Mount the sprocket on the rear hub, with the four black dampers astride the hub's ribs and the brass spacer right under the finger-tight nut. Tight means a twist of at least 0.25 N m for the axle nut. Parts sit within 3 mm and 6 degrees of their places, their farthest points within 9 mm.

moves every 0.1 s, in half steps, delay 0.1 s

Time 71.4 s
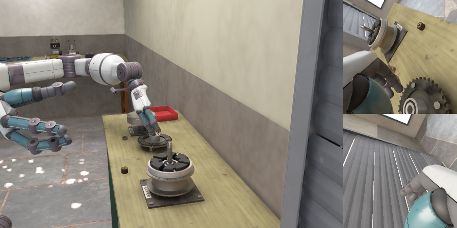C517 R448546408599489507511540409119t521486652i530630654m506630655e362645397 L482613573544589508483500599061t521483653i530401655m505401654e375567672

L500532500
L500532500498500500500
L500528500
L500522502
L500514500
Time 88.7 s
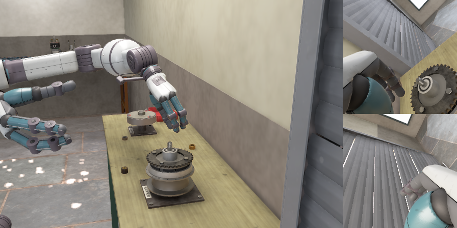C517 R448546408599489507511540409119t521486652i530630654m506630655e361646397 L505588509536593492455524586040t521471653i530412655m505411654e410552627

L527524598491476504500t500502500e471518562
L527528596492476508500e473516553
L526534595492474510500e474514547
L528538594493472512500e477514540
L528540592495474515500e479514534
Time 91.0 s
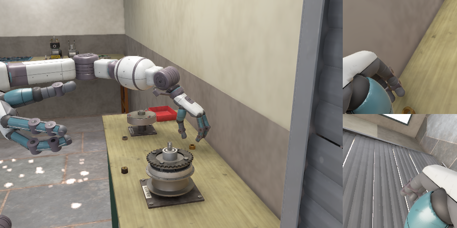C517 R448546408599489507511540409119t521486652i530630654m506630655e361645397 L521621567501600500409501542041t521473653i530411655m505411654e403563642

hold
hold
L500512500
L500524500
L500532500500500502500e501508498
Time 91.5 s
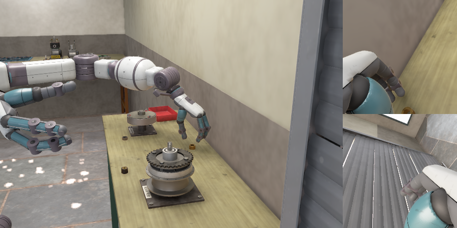C517 R448546408599489507511540409119t521486652i530630654m506630655e361645397 L521622567501600500409501542041t521473653i530411655m505411654e403565642

L500530500
L500528498
L500522498
L500514500
hold
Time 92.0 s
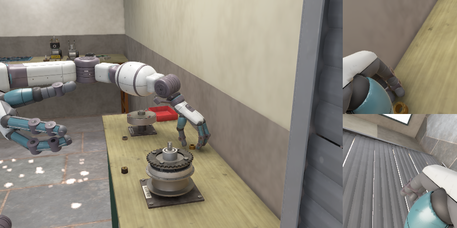C517 R448546408599489507511540409119t521486652i530630654m506630655e361645397 L521630567500600500409500542041t521473653i530411655m505411654e403567641

hold
Lt500499500i500503499m500502500
Lt500495500i500507499m500505500
Lt500492500i500510500m500508500
Lt500490500i500511500m500510500
Lt500490500i500509500m500510500
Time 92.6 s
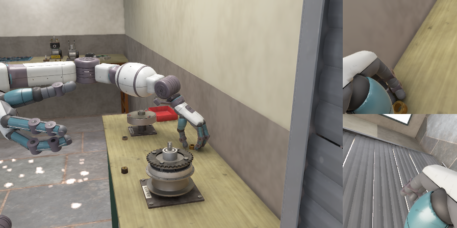C517 R448546408599489507511540409119t521486652i530630654m506630655e361645397 L521630567500600500409500542025t522465653i530421655m505419654e403567641

Lt500492500i500505500m500505500
Lt500501500i500501500m501500500
Lt500497499i499503499m501501499
Lt501493497i499506498m500503498
Lt501490497i499507498m500504498
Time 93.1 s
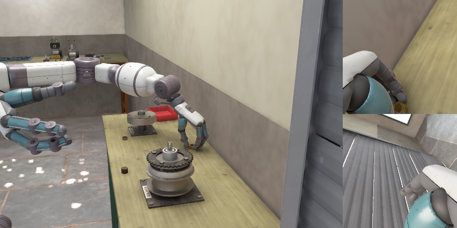C517 R448546408599489507511540409119t521486652i530630654m506630655e361645397 L521630567500600500409500542019t522462653i530425655m506423654e403567641

Li500506498
Lt501489498i500508498m500505499
Lt500493499i500505499m500504500
Lm500503499
hold
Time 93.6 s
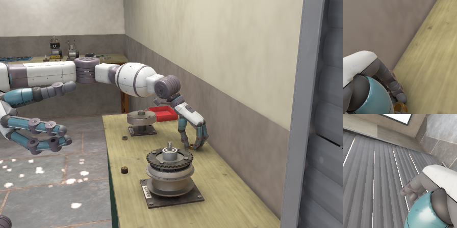C517 R448546408599489507511540409119t521486652i530630654m506630655e361645397 L521630567500600500409500542018t521462653i530425655m505424655e403567641

L500496498
L498480492500504500500
L495458481500508500500
L490438457500518500500e506474488
L483428436500528500500e512470479
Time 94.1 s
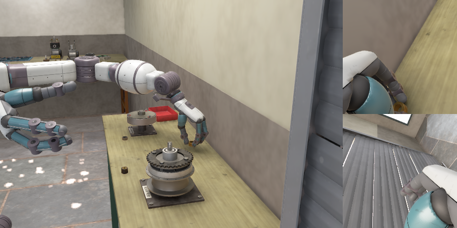C517 R448546408599489507511540409119t521486652i530630654m506630655e361645397 L520622562500600500412500548018t521462653i530425655m505423654e404564640

L479426421500532500500e517474469
L478432415500532500500e519478465
L477440411500532502500t501491497i500505498e523480456
L475442411500532502500i500506498m500504499e522484454
L474444407498532500500t501490497e525486449
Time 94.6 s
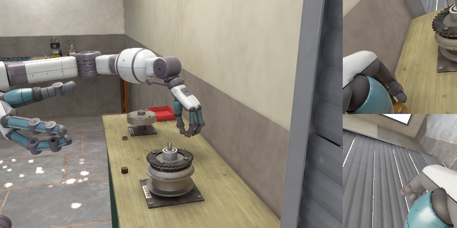C517 R448546408599489507511540409119t521486652i530630654m506630655e361645397 L514604539500600500430500572017t521462653i530426655m505423654e409558630

L474448405498532500500t501492498i500505498m500503499e524486445
L476450405500532500500t501493499e526486436
L475452403500532500500m501503499e527484430
L473456402500532502500i499504499e526486424
L473458402500532502500e523488421
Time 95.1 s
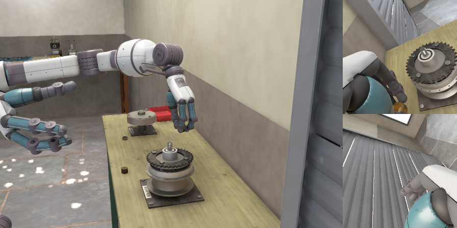C517 R448546408599489507511540409119t521486652i530630654m506630655e361645397 L507591513500600500455500589017t522462653i530426654m506423655e416554613

L473464400500532500500t501491498i499505499m500504499e522490417
L473470400500532500500t501490497i500506498e519494413
L473482404500530500500t501489497i500507498m500505498e514496417
L478494415500526500500e512498421
L484508442500518500500e505506450
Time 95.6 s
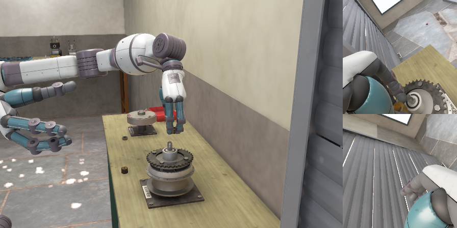C517 R448546408599489506511540409119t521486652i530630654m506630655e361645397 L500584488500600501482499598016t522461653i530426654m505424655e420552590

L491520469498508500500e505512476
L498514490498502500500
hold
hold
hold
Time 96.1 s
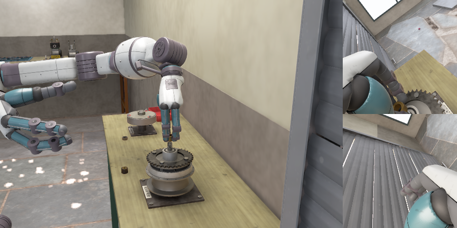C517 R448546408599489507511540409119t521486652i530630654m506630655e361645397 L499587484500600500486500599016t522461653i530426654m505424655e421554587

L498506500500500498500
L499512502499500496500
L500516502
L500518500
L500522500
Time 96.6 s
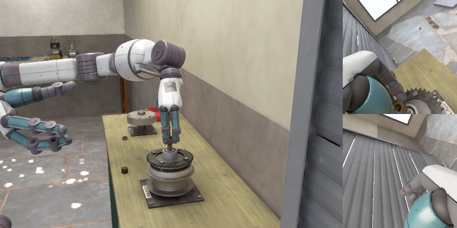C517 R448546408599489507511540409119t521486652i530630654m506630655e361645397 L498590484502600500486501599016t522461653i530426654m505424655e421556589

L500524500
L500524500
L500520500
L500510500
hold
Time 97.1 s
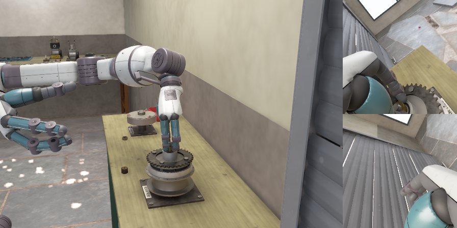C517 R448546408599489507511540409119t521486652i530630654m506630655e361645397 L499595484502600500486500599016t522461653i530426654m505424655e421559590

hold
L500500500t500495499i500503499m500502499
Lt500501500i500501500m500501500
Li500499500m500499500
hold
Lt500500499i500498500m500499500
Lt500501500m500498500
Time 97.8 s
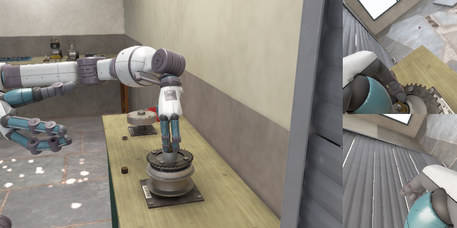C517 R448546408599489507511540409119t521486652i530630654m506630655e361645397 L499595484502600500486501599020t522463653i530425655m505422655e421559590

Lt500505500i500494500m500494500
Lt500507500i500492500m501493499
Lt500504500m501495500
Lt500501500i499496500
hold
